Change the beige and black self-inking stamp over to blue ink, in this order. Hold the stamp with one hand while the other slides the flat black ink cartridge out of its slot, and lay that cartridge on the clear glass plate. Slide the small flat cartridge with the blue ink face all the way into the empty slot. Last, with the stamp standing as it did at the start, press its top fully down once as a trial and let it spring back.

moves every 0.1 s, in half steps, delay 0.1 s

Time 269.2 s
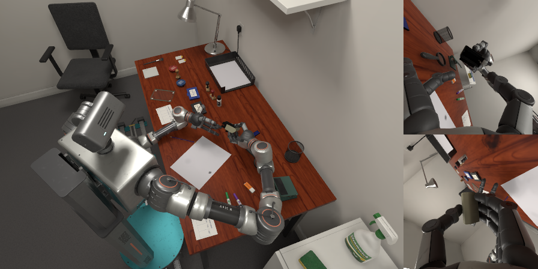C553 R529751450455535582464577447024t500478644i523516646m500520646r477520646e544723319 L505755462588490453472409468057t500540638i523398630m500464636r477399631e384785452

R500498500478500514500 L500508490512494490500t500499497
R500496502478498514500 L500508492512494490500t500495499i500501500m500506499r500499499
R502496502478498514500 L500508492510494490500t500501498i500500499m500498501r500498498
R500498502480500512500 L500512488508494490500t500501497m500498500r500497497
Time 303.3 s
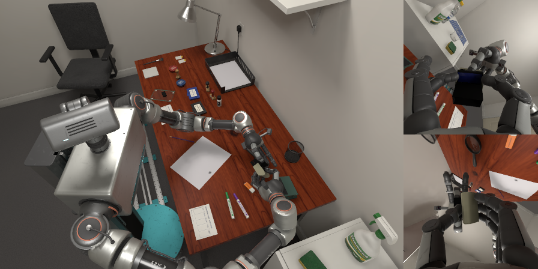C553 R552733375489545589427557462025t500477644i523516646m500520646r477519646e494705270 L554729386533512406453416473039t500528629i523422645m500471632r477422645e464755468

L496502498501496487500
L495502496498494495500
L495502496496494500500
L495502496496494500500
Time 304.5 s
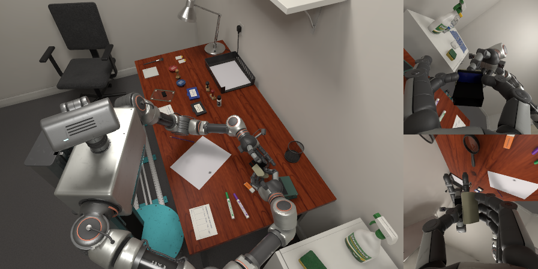C553 R551733374488546588427556461025t500478645i523516646m500520646r477520646e494705270 L552730386543505410449419471039t500528629i523422645m500471632r477421645e457760467

hold
L500500500
L504496502
L505496503
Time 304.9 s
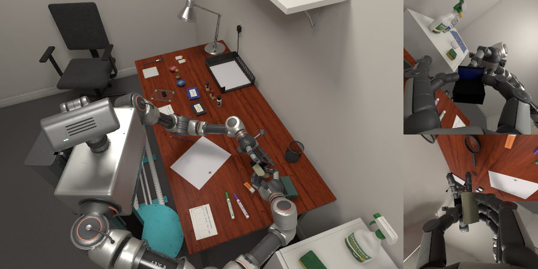C553 R551733375488545588427557461025t500478645i523516646m500520646r477520646e494705270 L552730386543505410449419471039t500529630i523422645m500472632r477422645e456761467

L504496502
hold
L502498501
hold
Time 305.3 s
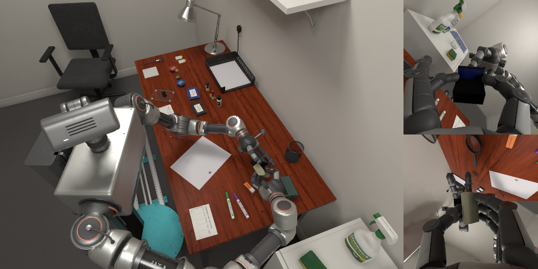C553 R552732375489545589427557462025t500477645i523516646m500520646r477519646e494705270 L552730386543505410449419471039t500529630i523422645m500472632r477422645e457760467

hold
Lt500484492i500501500m500525487
Lt500487494m500521490
L502498501t500489495m500518492
L504496502t500490495m500515493
L505496503t500491496m500514494
L505496504t500492496m500513494
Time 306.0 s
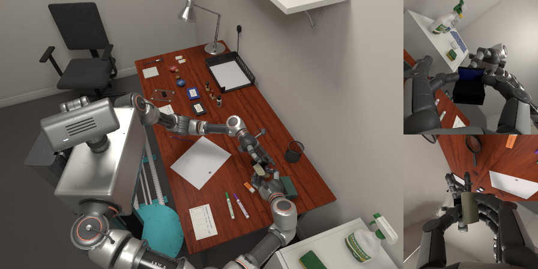C553 R552732375489545589427557462025t500477645i523516646m500520646r477519646e494705270 L553730386543505410449419471039t500529630i523423645m500472632r477422645e457760467

L503496503t500493497m500512495
L503496503m500511495
Lt500495498m500505498r500500499
Lt500496500m500502500
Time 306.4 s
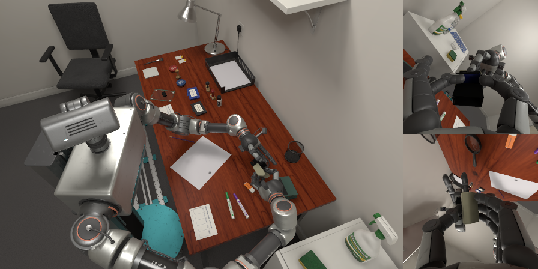C553 R551733375489545589427557462025t500477645i523516646m500520646r477519646e494705270 L554729387543505410449419471023t500523627i523423645m500483627r477422645e458760467

Lt500503502i500475484m500498504r500475484
Lt500498502m500501504
Lt500496501m500502502
Lm500504501
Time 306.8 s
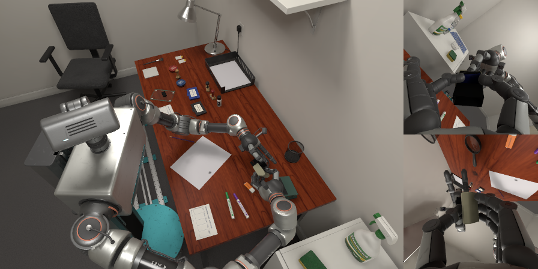C553 R552733375489545589427557462025t500477645i523516646m500520646r477519646e494705270 L554729387543505410449419471022t500522629i523403633m500482631r477402633e458760467

Lt500494500m500505500
Lm500505500
Lt500496500m500505500
Lt500497500m500505500
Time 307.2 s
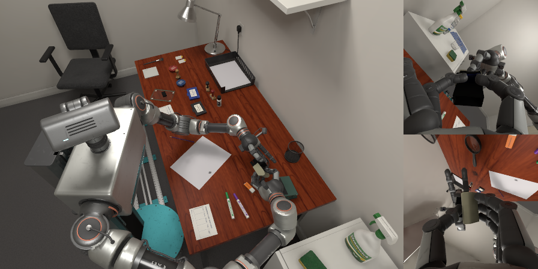C553 R552733375489545589427557462025t500477645i523516646m500520646r477519646e494705270 L554729387543505410449419471011t500517629i523398630m500488631r477398629e458760467

Lt500496500m500505500
Lt500496500m500505500
Lt500496500m500505500
L499500502t500505500m500491500
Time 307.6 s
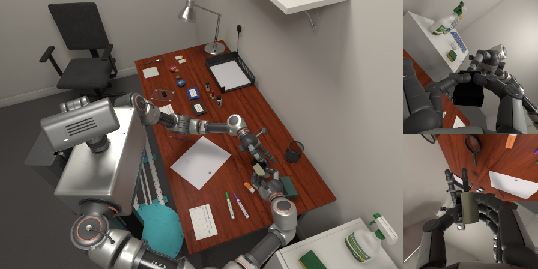C553 R552733375489545589427557462025t500477645i523516646m500520646r477519646e494705270 L554729387543505410449419471002t500513629i523398630m500493631r477398629e458760467

L497500505t500511500m500484500
L497500507t500517500m500479500
L497500507t500519501m500479502
L497500507499500502500t500517505m500483505
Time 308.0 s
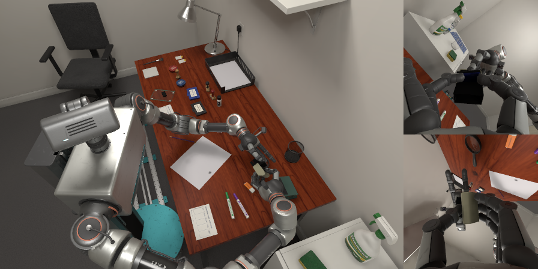C553 R552733375489545589427557462025t500477645i523516646m500520646r477519646e494705270 L553729388543505410449419471027t500523630i523398630m500478631r477398629e458760468

L497502505496500505500
L498502504495500506500
L499502502495500506500
L499502502495500506500
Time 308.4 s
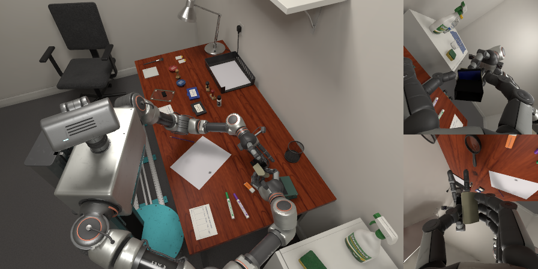C553 R552733375489545589427557462025t500477645i523516646m500520646r477519646e494705270 L553729389543504410452416473054t500536634i523398630m500465636r477398629e457760469

L499502502494500508500t500501500
Rm500484493r500484494 L499502502494500508500
L499504502494500508500
L499504502494500508500
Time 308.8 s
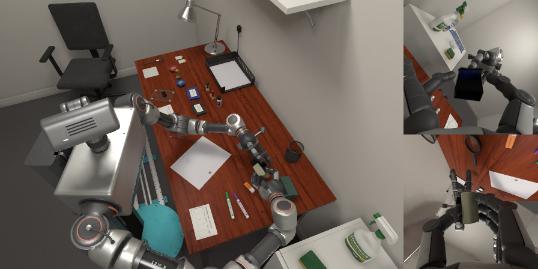C553 R552733375489545589427557462025t500477645i523516646m500520646r477519646e494705270 L553730390543503410457413477055t500538634i523398630m500465636r477398629e456760468

L497502501494500508500
L498502499496498505500
hold
L500500500
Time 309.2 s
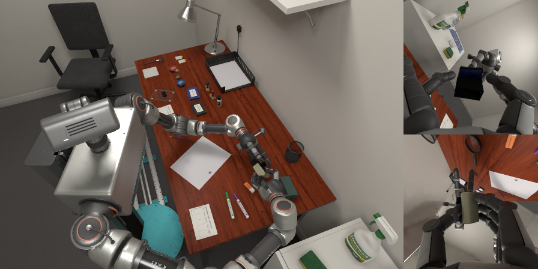C553 R552733375489545589427557462025t500477645i523516646m500520646r477519646e494705270 L552730390543501410461410480055t500538634i523398630m500465636r477398629e455761468

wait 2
L504500491496502505500t500498499m500502499
L508500484495502506500t500495499i500502502m500506499r500502502
L508500482497500505500t500498499i500499500m500502499r500500499
L506500487t500495499i500503502m500506499r500502502
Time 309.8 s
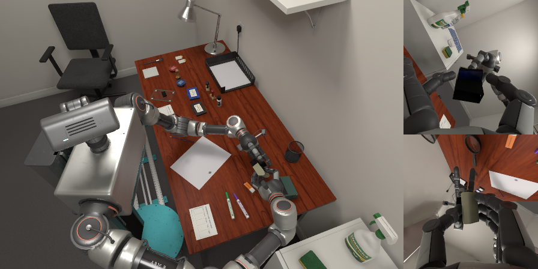C553 R552733375489545589427557462025t500477645i523516646m500520646r477519646e494705270 L553730388543500410463409482052t500536634i523398630m500466635r477398629e456761466

L503500495t500501499i500499499m500497499r500499499
Lm500497499r500497497
Li500497498r500497497
Li500496496
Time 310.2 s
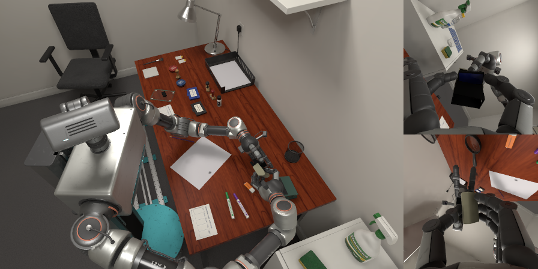C553 R552733375489545589427557462025t500477645i523516646m500520646r477519646e494705270 L554730386543501410464408483049t500534632i523401632m500467634r477399631e457761465

Lt500499498i500497498m500502497r500498498
Lt500495497m500505497
hold
Lm500504499
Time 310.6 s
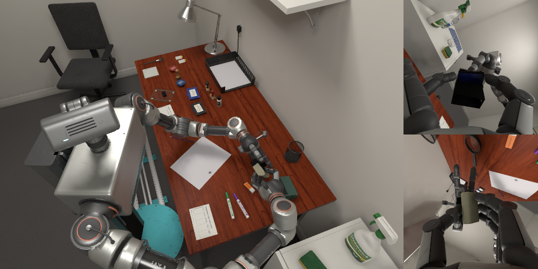C553 R552733375489545589427557462025t500477645i523516646m500520646r477519646e494705270 L554730386543501410464408482049t500534631i523397629m500468632r477400632e457761465

Lm500504499
Lm500505500
Lt500496500m500505500
Lt500493500m500505500
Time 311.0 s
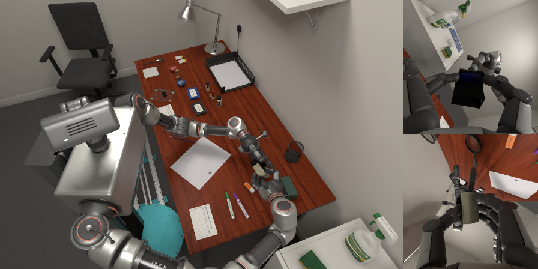C553 R552733375489545589427557462025t500477645i523516646m500520646r477519646e494705270 L554730386543501410464408482040t500531629i523398630m500473631r477400632e457761465

Lt500496499m500504498
Lt500495498i500501501m500507496r500499499
L501500498i500502502m500509496r500501500
Lt500494497i500503503m500510496r500501501
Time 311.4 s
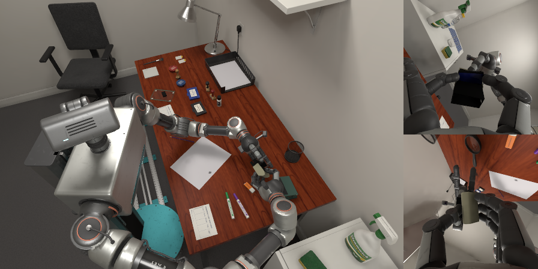C553 R552733375489545589427557462025t500477645i523516646m500520646r477519646e494705270 L554730386543501410464408482040t500530630i523399631m500473631r477401632e457761466

Li500503503m500511496r500501501
hold
Lt500492497i500503502m500512496r500501500
hold
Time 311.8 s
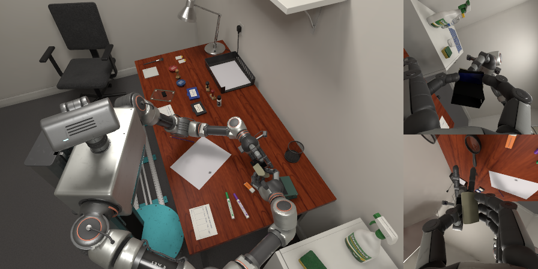C553 R552733375489545589427557462025t500477645i523516646m500520646r477519646e494705270 L554730386543501410464408482040t500530629i523403634m500473631r477403634e457761465

L502500501502500496500t500491497m500514495r500501501
L502500501503500493500t500490496i500498499m500515494r500505503
L503500499504500491500r500506504
L504500500505500489500m500516493r500503502
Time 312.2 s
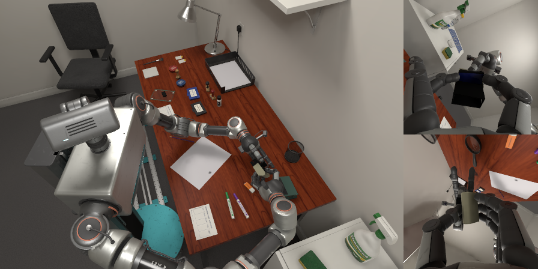C553 R552733375489545589427557462025t500477645i523516646m500520646r477519646e494705270 L554730386543501410461410481039t500530630i523407637m500473631r477406636e457761465

L504500500506500487500t500489495i500499499m500517493r500503502
L504500502506500487500
L502500501t500487495i500502501m500518492r500504502
L502500501502500496500i500503502m500519491r500503502
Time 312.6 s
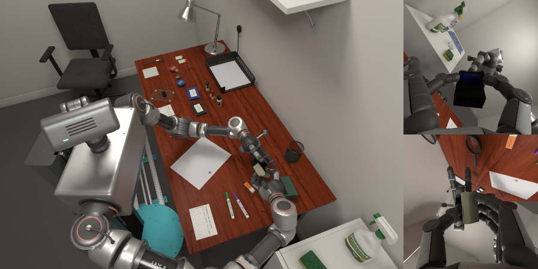C553 R552733375489545589427557462025t500477645i523516646m500520646r477519646e494705270 L555730386543500410454414478040t500531630i523405636m500473631r477410639e457761465

Lt500486494i500504503m500520491r500503502
Li500505503
Lt500485493m500521490r500503501
L500502500
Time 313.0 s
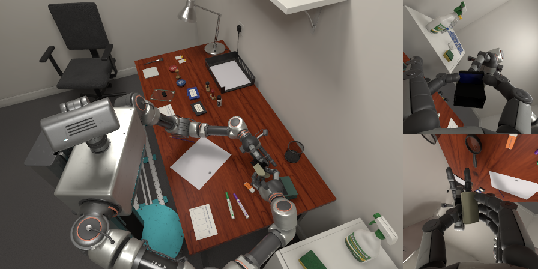C553 R552733375489545589427557462025t500477645i523516646m500520646r477519646e494705270 L555730386543500410454414478040t500531630i523411640m500473631r477414641e457761465

Lt500484493i500504502m500523489r500502501
L499502502501500498500t500483492i500505503r500501501
L499502502502500496500
Lt500482491i500504502m500524487r500502501
hold
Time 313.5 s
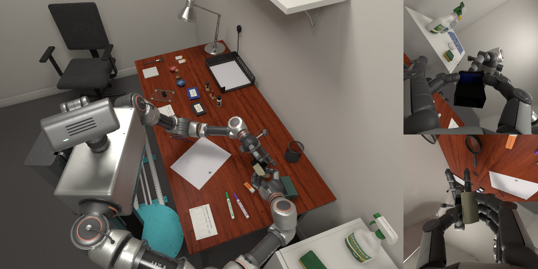C553 R552733375489545589427557462025t500477645i523516646m500520646r477520646e494705270 L554730387543500410453415478040t500531630i523416642m500473631r477416642e457761465

Lt500481491i500502501m500526487r500503501
hold
Lt500480490i500502501m500527485r500503501
hold
L499502502t500479489i500503501m500528484r500502501
L499502502502500496500
L499502502503500495500
L498502504
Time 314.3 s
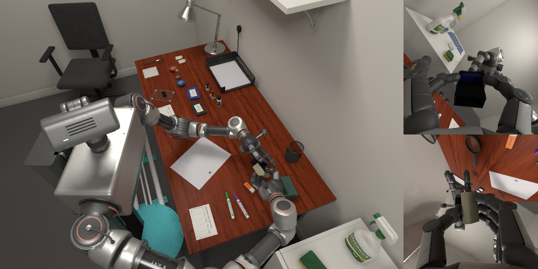C553 R552733375489545589427557462025t500477645i523515646m500520646r477520646e494705270 L554730387543500410452415477039t500531630i523421644m500474631r477421644e457762465

L498502504503500497500i500501501r500501501
hold
L501502503502500496500
hold
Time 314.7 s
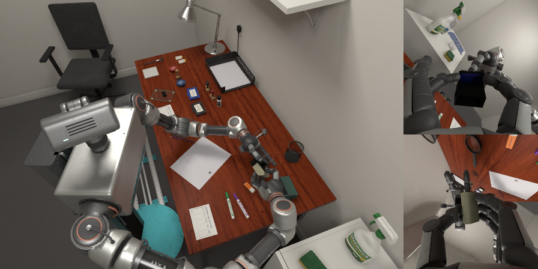C553 R551733375489545589427557462025t500477645i523515646m500520646r477520646e494705270 L554730387543500410451416477039t500531630i523422645m500474631r477421645e457761465

hold
hold
L502502501503500495500
L502502501503500493500
L502502501504500495500
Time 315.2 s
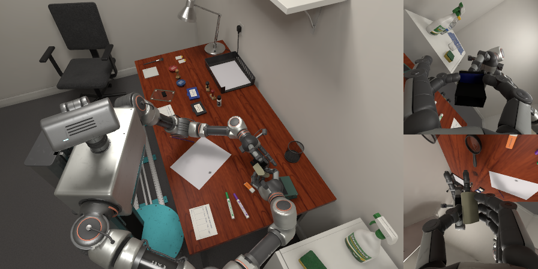C553 R552733375489545589427557462025t500477645i523516646m500520646r477520646e494705270 L554730387543500409449417476039t500531630i523422645m500474631r477422645e457762465

L502504501504500495500
hold
L502504501502498496500
hold
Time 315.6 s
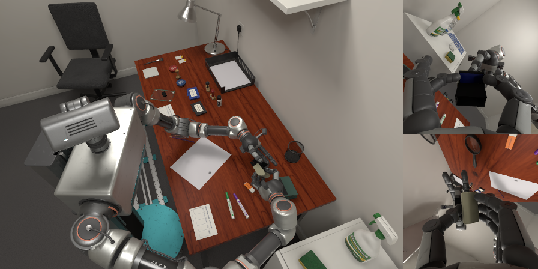C553 R552733375489545588427557462025t500477645i523516646m500520646r477520646e494705270 L554730387542500409447419475039t500531630i523422645m500474631r477422645e457762465

hold
L500502500502500501500
L498502499501500503500
L495500497499500502500
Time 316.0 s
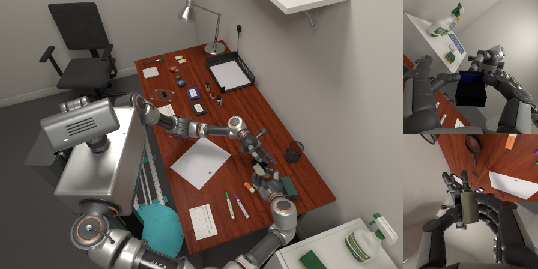C553 R552733375489545588427557462025t500477645i523516646m500520646r477520646e494705270 L554730387543500410447419475039t500531630i523422645m500474631r477422645e457762465

L493502497499500502500
L494502495498500504500
L492504494
L492506494
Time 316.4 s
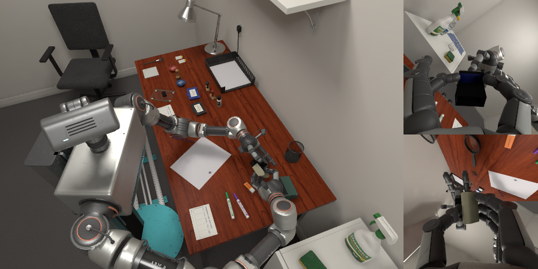C553 R551733375488545588427556461025t500477645i523516646m500520646r477520646e494705270 L553730387543500410449418476039t500531630i523422645m500474631r477422645e456762465

L492508494t500479490m500528484
L495504497t500488497m500509499
Lt500493501m500504504r500501500
L500500500t500496502i500503501m500501505r500503501
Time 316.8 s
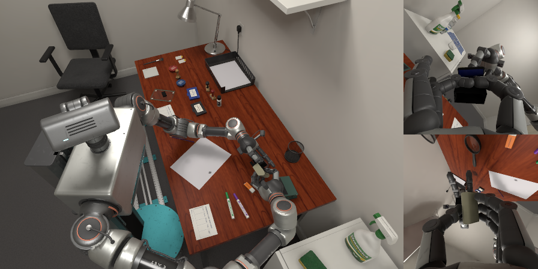C553 R551733375489545588427557462025t500477645i523516646m500520646r477520646e494705270 L552731386543500410449418476000t500512624i523422645m500498621r477422645e455762465

L504498502t500494500i500502500m500504502r500502501
Lt500490496i500501500m500509497
Lt500492497i500501500m500507499r500501500
Lt500492497i500499500m500508498r500501500
Lt500490495m500512494r500499500
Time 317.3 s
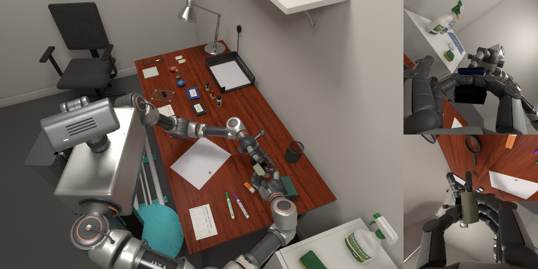C553 R552733375489545589427557462025t500477645i523516646m500520646r477519646e494705270 L553731386543500410449418476000t500509627i523423646m500497627r477424646e455762465

Lt500488493i500498500m500515491r500498499
Lt500486491m500517488
Lt500485491m500519487
L499500502t500492495i500496498m500513492r500495498
L497500505t500509503i500488493m500493503r500488494
L497500507t500523506i500480487m500471508r500479487
L497498507t500529506i500482488m500465508
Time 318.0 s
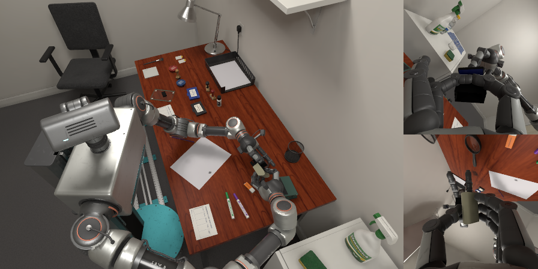C553 R552733375489545589427557462025t500477645i523516646m500520646r477519646e494705270 L552731387543500410449418476000t500511629i523416642m500495628r477416642e455762465

L499498506t500525505i500487491m500471506r500487491
Rt500526489m500485495r500485495 L499498506499500502500t500516502i500492494m500486501r500493495
Li500495496r500495497
L498500504498500504500t500503500m500499500r500497497
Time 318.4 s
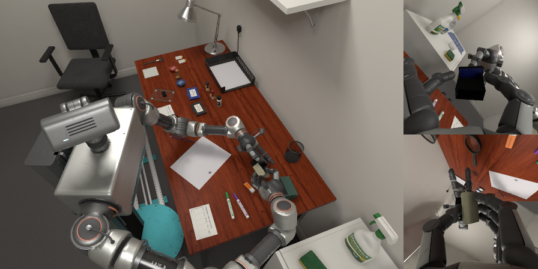C553 R552733375489545589427557462025t500477645i523516646m500520646r477520646e494705270 L552730388543500410449417476055t500537634i523400631m500464636r477400631e455762466

L501500503
L501498503497500503500i500499499r500499499
L502498501497500503500t500499500m500501500r500498498
L502500501498500504500
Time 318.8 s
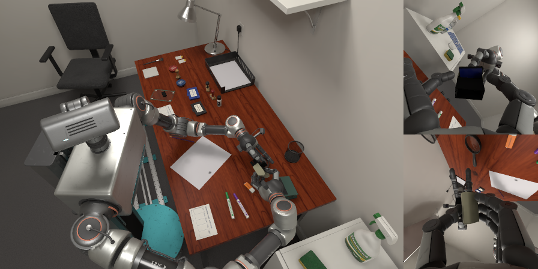C553 R552733375489545589427557462025t500477645i523516646m500520646r477520646e494705270 L552730389543499410451416477058t500539635i523398629m500463636r477401632e454762466

L501498503498500504500r500496496
L501498503497500505500r500496496
Lr500496496
L501500503498500504500
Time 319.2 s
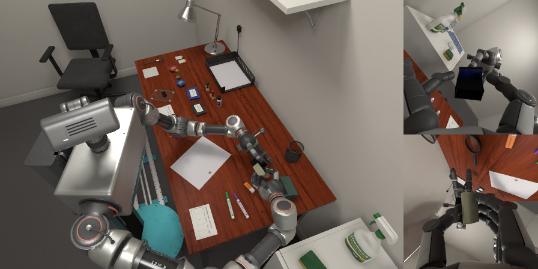C553 R552733375489545589427557462025t500477645i523516646m500520646r477520646e494705270 L552730389543500410454414479056t500538635i523398629m500464636r477401632e455762467

L501500503498500504500
L501500503498500504500
L500500500498500504500
L500500500
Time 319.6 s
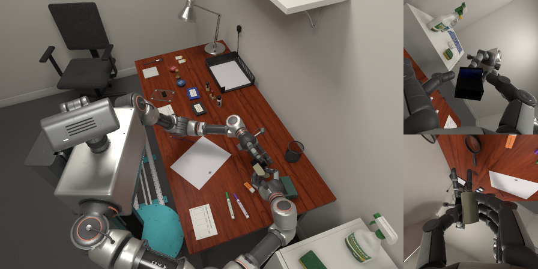C553 R552733375489545589427557462025t500477645i523516646m500520646r477520646e494705270 L553730390543500410456412480056t500538635i523398629m500464636r477401632e455762467

hold
hold
L504500491499500502500t500499499m500501500r500497497
L506500483498500504500t500496499i500501501m500506499r500498498
L506500483498500504500t500499498i500499500m500502498r500497497
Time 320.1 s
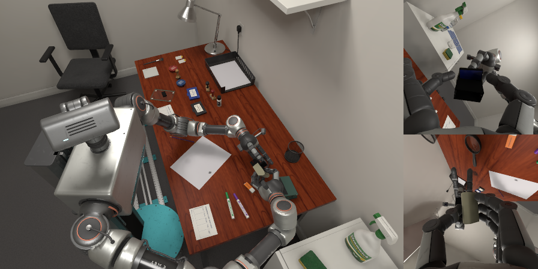C553 R552733375489545589427557462025t500477645i523516646m500520646r477520646e494705270 L553730388543499410458412480055t500537634i523398629m500464636r477401632e455762467

L504500486t500497500i500501501m500506499r500497497
L503500493t500493498i500505505m500510497r500499500
Lt500501499i500501500m500498499r500496496
Li500498498r500496496
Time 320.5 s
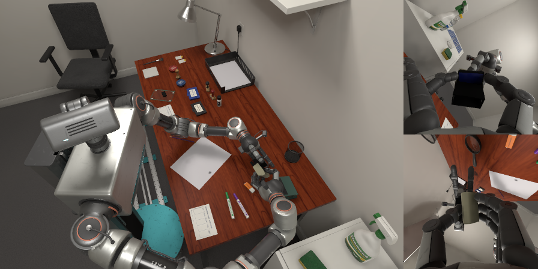C553 R552733375489545589427557462025t500477645i523516646m500520646r477520646e494705270 L554730386543500410459411481044t500533633i523400632m500471634r477402633e457762465

Lm500493500r500496496
Lt500500498m500499497
Lt500493497m500507497
Lt500488497m500512497
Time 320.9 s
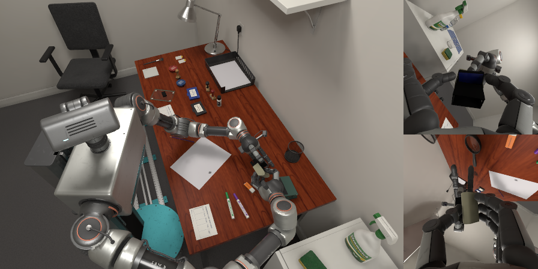C553 R552733375489545589427557462025t500477645i523516646m500520646r477520646e494705270 L554730386543500410459411481051t500535631i523397629m500466632r477398629e457762465

Lt500498499m500502500
Lt500496497i500504504m500508496r500502502
Lt500499498i500506505m500504497r500503503
Lt500494499m500507498r500504503
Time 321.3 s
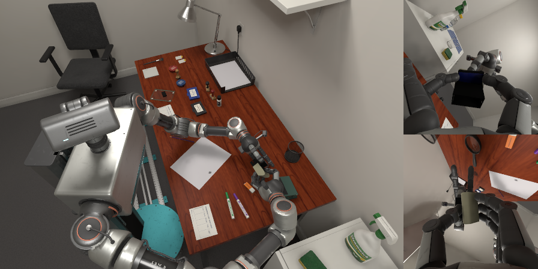C553 R552733375489545589427557462025t500477645i523516646m500520646r477520646e494705270 L554730386543500410459411481040t500530629i523398630m500473630r477398630e457762465

Lt500493499i500503502m500508498r500505504
Li500503502m500509498r500505504
Lt500493498i500503502m500510497
Lt500492497i500504503m500511496r500504503
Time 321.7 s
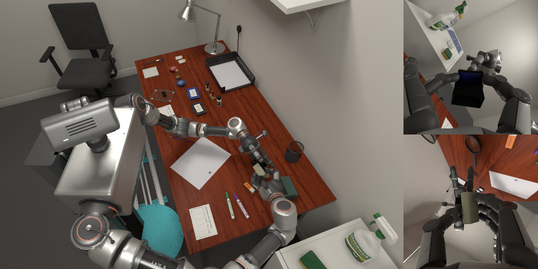C553 R552733375489545589427557462025t500477645i523516646m500520646r477520646e494705270 L554730386543500410459411481040t500529629i523404634m500472631r477403634e457762465

hold
L502502501501500498500t500491497i500503502m500513495r500504503
L504504502502500496500
L503506503503500495500t500490496i500503502m500515494r500503502
L503504503503500493500
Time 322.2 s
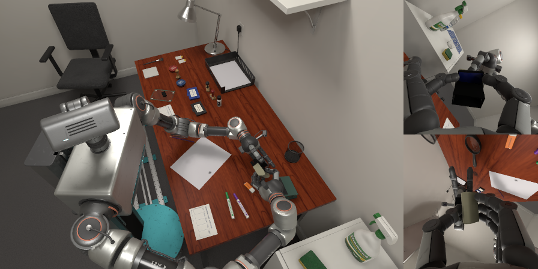C553 R552733375489545589427557462025t500477645i523516646m500520646r477519646e494705270 L554730386543499410457412480039t500530630i523408637m500473631r477408637e457762465

L503504503504500491500t500488495i500503502m500515494r500503502
L501504503505500489500m500516494
L501504503505500489500t500487494i500502502m500517493r500503502
L502504501505500489500
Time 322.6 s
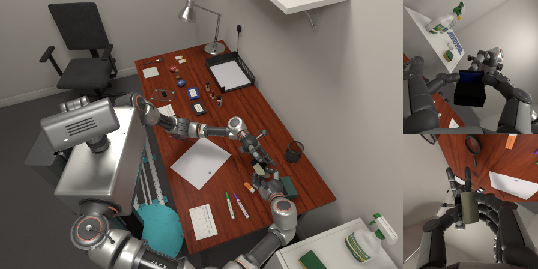C553 R552733375489545588427557462025t500477645i523516646m500520646r477520646e494705270 L554731387542499409451416478039t500530630i523411639m500473631r477411639e456762464

L502504501504500491500t500486493i500503502m500518491r500503501
L500504500505498494500t500485493i500501500m500519491r500503501
hold
L502504501501500498500t500484492i500501500m500520490r500502501
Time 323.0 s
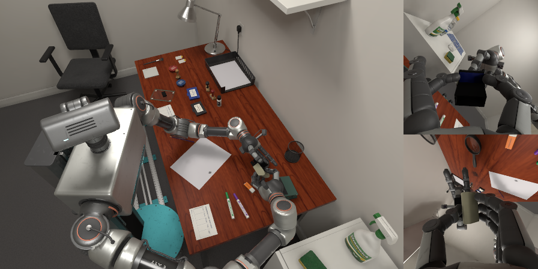C553 R552733375489545588427557462025t500477645i523516646m500520646r477520646e494705270 L554731387543499410447419476039t500530630i523413641m500474631r477414641e456762464

Lt500483492i500503502
L502504501i500504502m500521489r500502502
hold
L497502501t500482491i500504502m500523488r500503502
